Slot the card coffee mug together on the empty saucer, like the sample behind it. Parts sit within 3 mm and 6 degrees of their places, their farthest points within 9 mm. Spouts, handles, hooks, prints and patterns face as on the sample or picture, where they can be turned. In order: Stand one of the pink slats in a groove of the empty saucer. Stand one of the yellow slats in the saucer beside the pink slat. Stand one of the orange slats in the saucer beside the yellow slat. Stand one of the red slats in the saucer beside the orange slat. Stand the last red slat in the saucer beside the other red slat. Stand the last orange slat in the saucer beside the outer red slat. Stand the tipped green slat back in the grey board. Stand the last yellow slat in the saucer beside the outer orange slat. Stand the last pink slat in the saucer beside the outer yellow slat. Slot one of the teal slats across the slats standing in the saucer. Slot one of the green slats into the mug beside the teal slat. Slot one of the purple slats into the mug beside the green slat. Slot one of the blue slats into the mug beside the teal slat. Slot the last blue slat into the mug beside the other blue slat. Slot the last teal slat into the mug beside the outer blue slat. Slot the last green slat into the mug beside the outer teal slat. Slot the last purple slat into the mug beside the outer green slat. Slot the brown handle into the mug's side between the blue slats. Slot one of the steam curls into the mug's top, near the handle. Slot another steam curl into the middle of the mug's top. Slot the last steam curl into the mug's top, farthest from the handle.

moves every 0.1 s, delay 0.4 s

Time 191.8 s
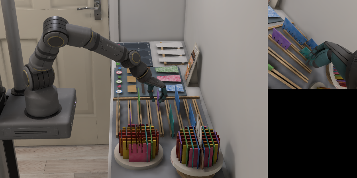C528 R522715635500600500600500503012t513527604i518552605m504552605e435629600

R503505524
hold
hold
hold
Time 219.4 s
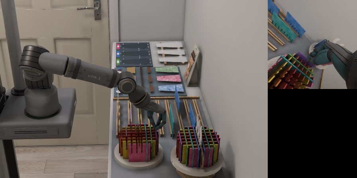C528 R518712575501600500600499504000t512534604i518543606m503542605e417643571

hold
hold
R501493501
R504483504t501500500i500500499m500503501
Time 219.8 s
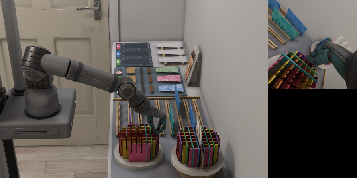C528 R518717575501600499600499504000t512534604i518543606m503542604e418644571

R515477516t500496500i500506501m500507501
R527478529t500493500i500509500m500509500e522494512
R539485542e536497516
R545493549e544501519
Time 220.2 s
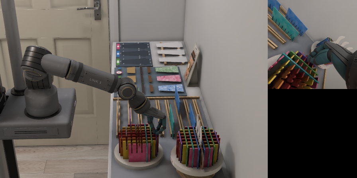C528 R518716576501600499600499504000t512534604i518543605m503542605e418643572

R548501552e549505522
R548508553e551510524
R548514552500501500500
R548517552
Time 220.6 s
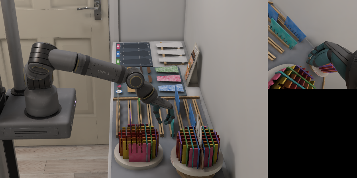C528 R530710588500600500600500504011t512528604i518551605m503551605e427642576

R546518550
R543517547
R535515538
R526511528
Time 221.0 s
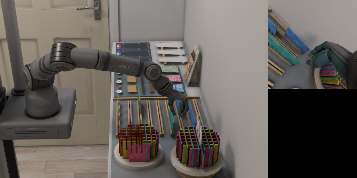C528 R543713603500600500600500503011t513527604i518552605m503551605e443646584

R516507517
hold
hold
hold
